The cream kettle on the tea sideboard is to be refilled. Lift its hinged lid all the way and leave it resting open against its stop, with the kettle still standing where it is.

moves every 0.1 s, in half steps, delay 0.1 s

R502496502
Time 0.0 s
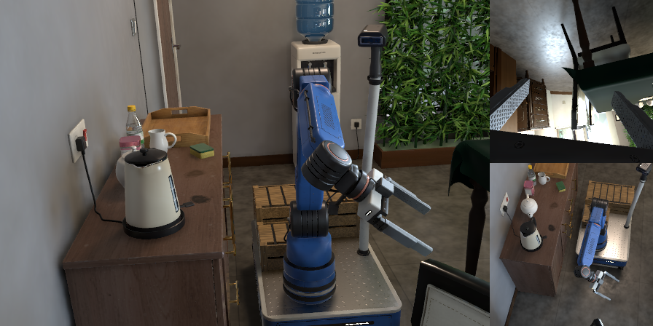C520 R597648507581558492529473592128

R497492504496502501500
R487486506492504501500
R469474512484508504500
R454466516479512507500
R440458522473516510500
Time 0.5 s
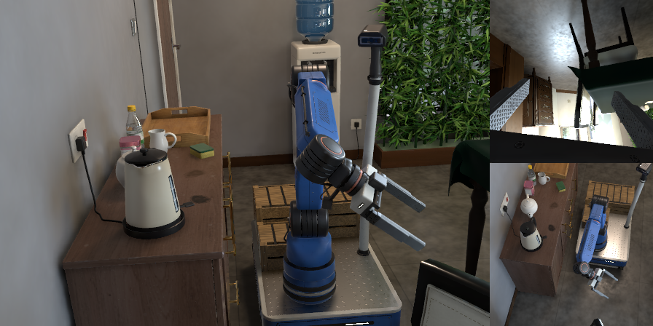C520 R592644509579558484533481593128

R432456523470518514500
R426454524470518516500
R425454526470518518495
R423456526473518522500
R421454528473518524495
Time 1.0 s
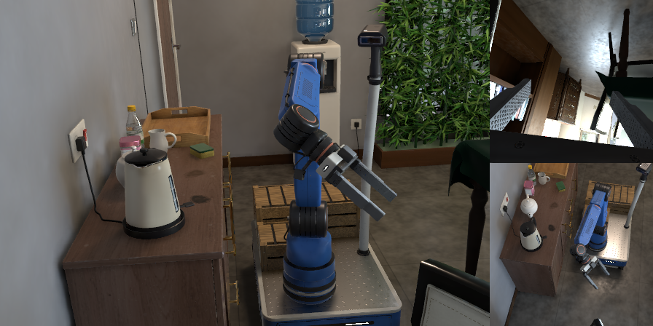C520 R573633514567560456548511587123

R419456529475516525500
R419456531477518527493
R417456531480518529500
R416458533482518531492
R414460533484518532500
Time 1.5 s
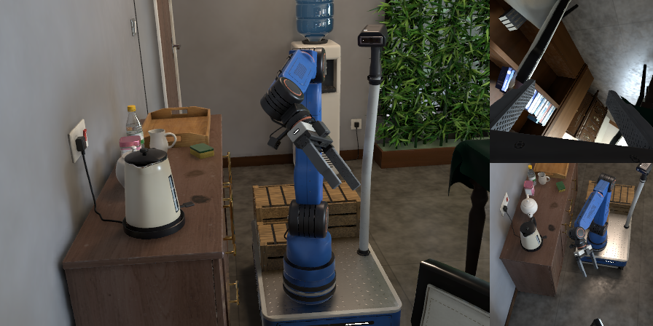C520 R551622522544561434554541574103

R414460533486518532492
R414462533490516534500
R412464536492516535491
R412462538494518535500
R412464538497518537492
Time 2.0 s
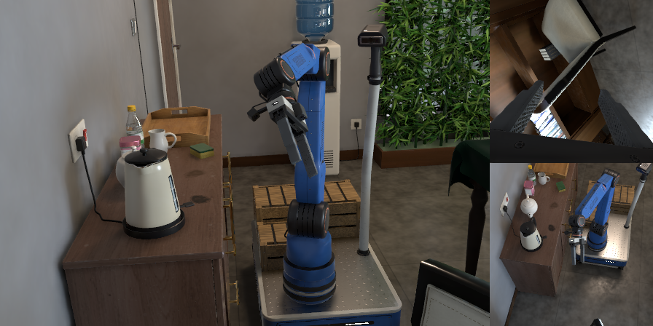C520 R527613531515562423548564561086

R412466538501518536500
R412468538503518536492
R412468538505518536500
R412472538509518535494
R414474539511518535500
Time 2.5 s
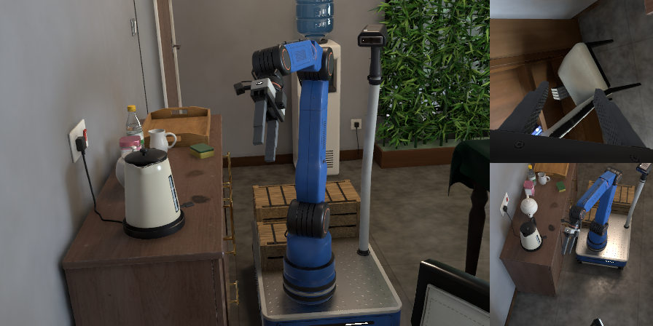C520 R504605541483563424533576555064

R416474539513518535495
R417476541516518532500
R416478539520518532500
R421480541522518529500
R422482538524518527500
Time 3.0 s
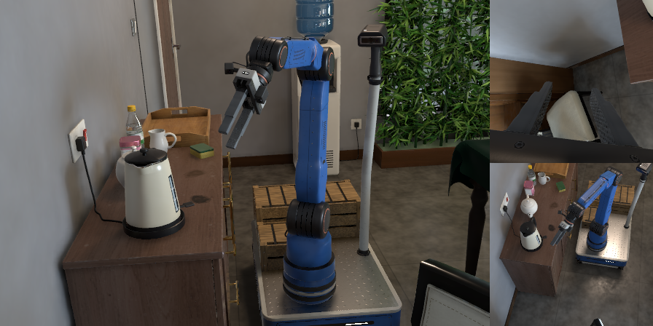C520 R481600551454563438519576563059

R424484538526518527500
R428486539527516525497
R432488539529516522500
R434490537531518520500
R436494536532518516500
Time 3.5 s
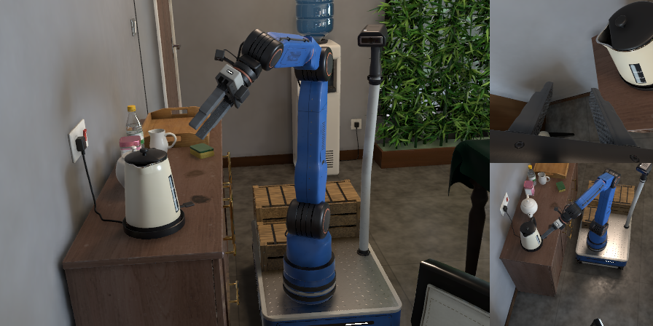C520 R462597561434564461514562577056

R440496536534518514500
R444498535534518512500
R448500533536518510500
R452502532535516506500
R456506532537516503500
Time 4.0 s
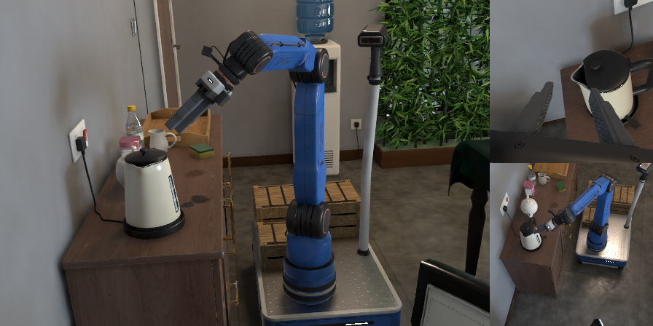C520 R447597570424564491521537590056

R461508529536516499500
R465512527536518497500
R471510524532516496500
R478510519526512495500
R488506514518508496500
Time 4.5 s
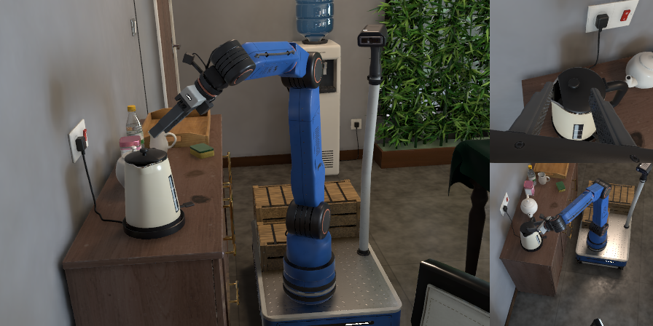C520 R437601577426564521534508594056

R495504509512506496500
R499498506506504499500
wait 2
R502496502500500500500
hold
R502496504
R505492505
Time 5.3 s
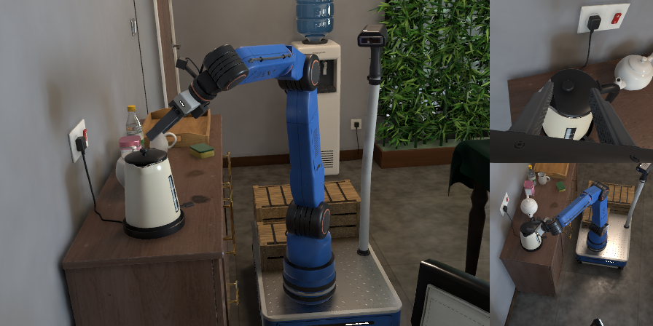C520 R435602578428564529537500593056

hold
hold
hold
R496502502
R487514506
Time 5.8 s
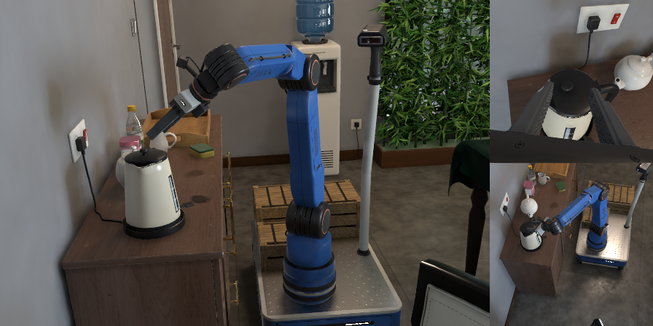C520 R435602579428564529537500593056

R473528508
R461540511
R459544511
R465534513500500500500
R475522511
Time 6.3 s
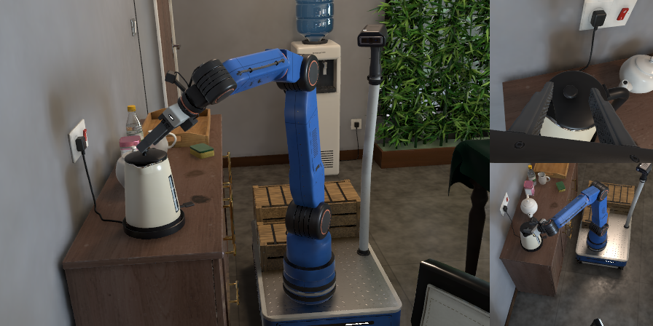C520 R426612581429564529537500593056

R485512510
R493504507500500500493
hold
hold
R502496502500500500493
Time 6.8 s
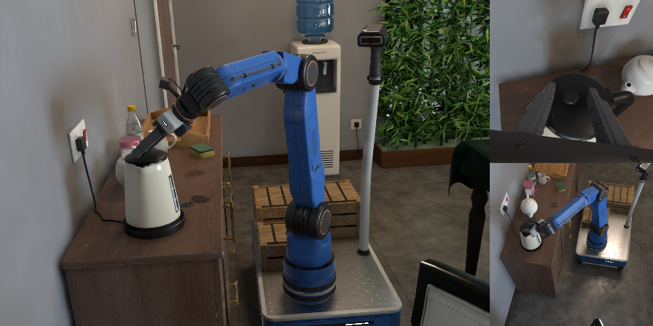C520 R423615582429564529537500593049

hold
R502496502500500500493
hold
R502494502500500500493
hold
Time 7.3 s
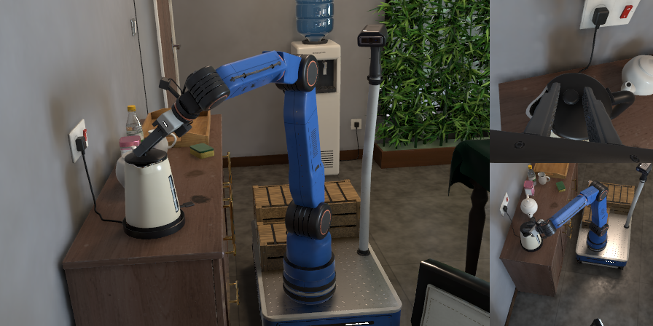C520 R423615582429564529537499593029

R502496502500500502493
hold
R502496502500500500493
hold
hold
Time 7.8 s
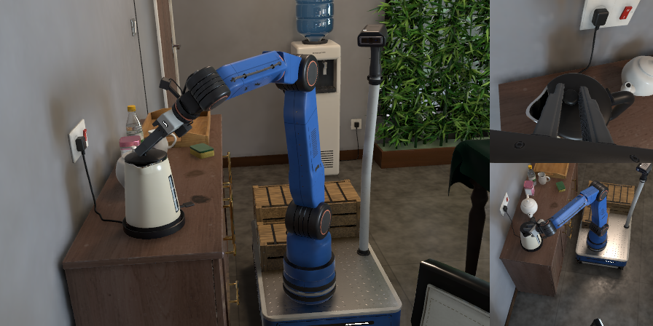C520 R423615582428563529538499593023

R502494502496500501500
R502492504492500499500
R503486506482500500500
R501480508474500501500
R502476512470500502500
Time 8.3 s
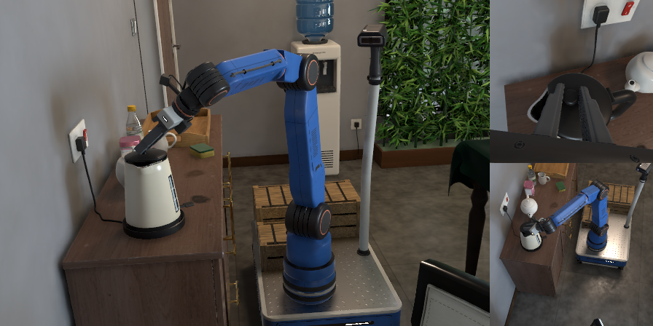C520 R423613583428566521538511592023

R502476514468500502500
R504476516464500503500
R502476518464500501500
R502478518466500500500
R503478520466500500500
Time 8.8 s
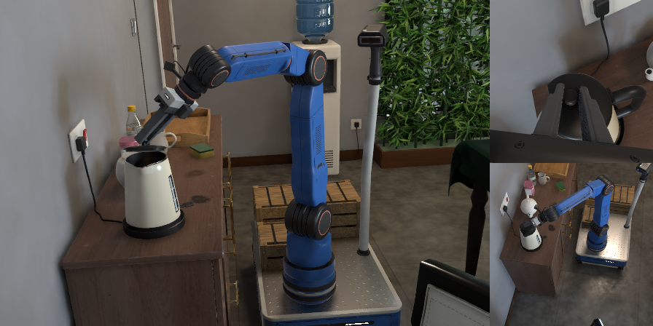C520 R423608585428569501537538585023

R503480522466500500500
R503480524464500501500
R503482524464500503500
R503484524466500500500
R503486524466502500500
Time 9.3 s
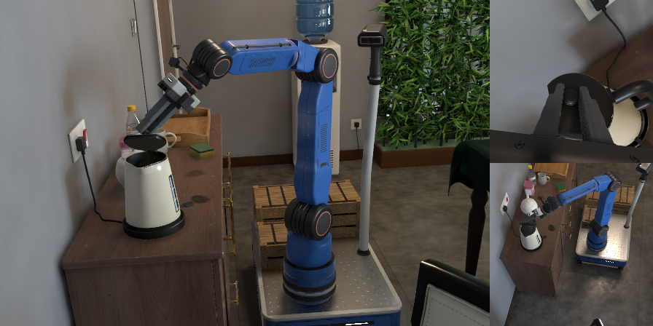C520 R423604590427564477536565567023

R503488526466502500500
R503490526466500500500
R504492528466500500500
R504494528466500500500
R504496528466500500500
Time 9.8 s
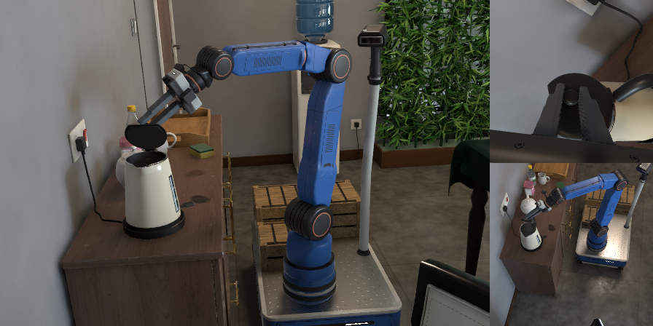C520 R424602596426552457535584541023

R503498526467500498500
R503500524469500498500
R503500520476500499500
R504500518480500501500
R504500514486500500500
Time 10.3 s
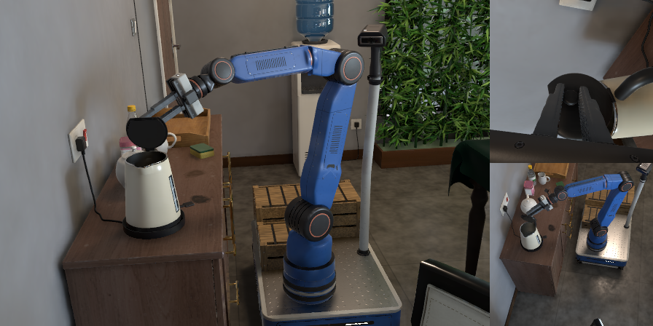C520 R424601602425537444534593515023

R503500510492500499500
R503500506
hold
hold
R502496502500500500500
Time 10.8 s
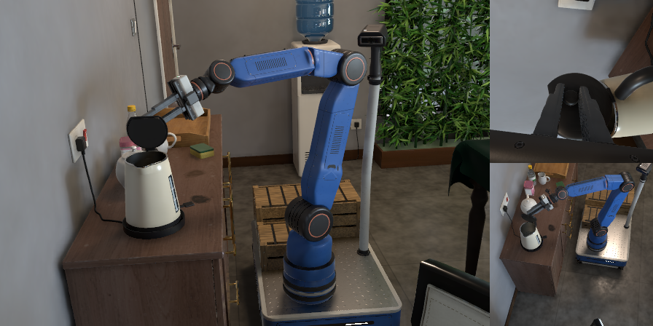C520 R424602603425533443534594509023

hold
hold
hold
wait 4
R502496502500500500537
hold
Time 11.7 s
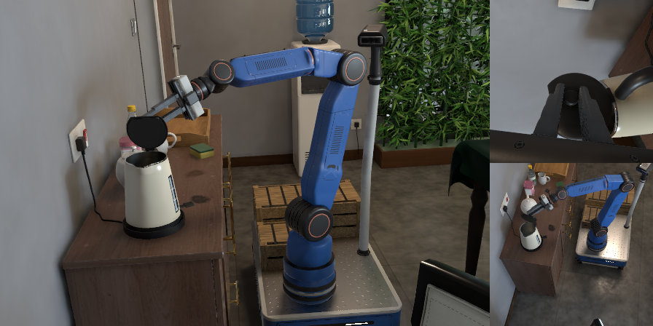C520 R424602603425533443534593510023

R502496504
hold
hold
hold
hold
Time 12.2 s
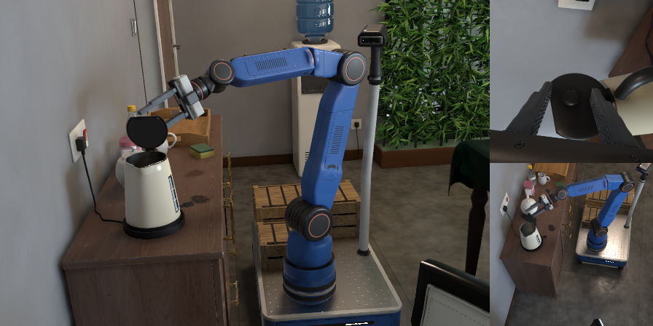C520 R424601603425533443534593510060

R507494507
R516492514
R531482524503498494500
R543470533510498485500
R550456540516500480500
R550448542519502477500
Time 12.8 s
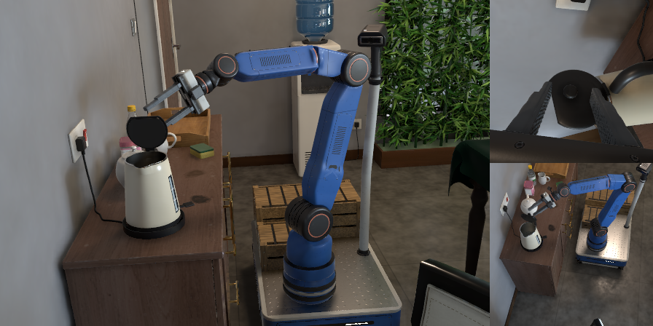C520 R429599607428539443539591513060

R548440540517500478500
R543432537516500480500
R538432531514500482500
R532438526512500484500
R523452519509500489500
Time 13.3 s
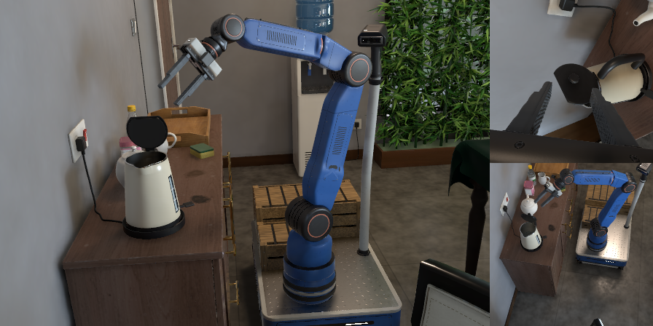C520 R442582617438561451556578526060

R514466512505500493500
R507480507503500496500
hold
R502496502
hold
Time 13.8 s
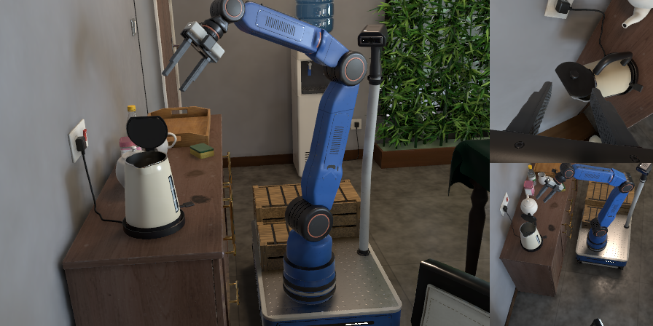C520 R445576620441566454560574529060

hold
hold
hold
hold
hold
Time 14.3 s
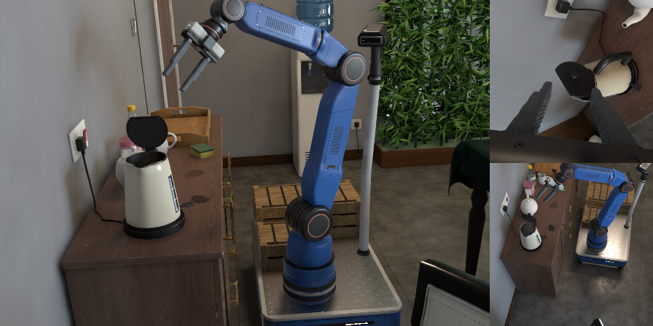C520 R445576619441566454560574529060

hold
hold
hold
hold
hold
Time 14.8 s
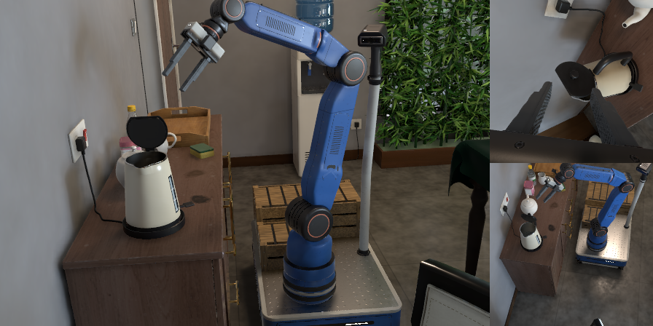C520 R445576619441566454560574529060

done
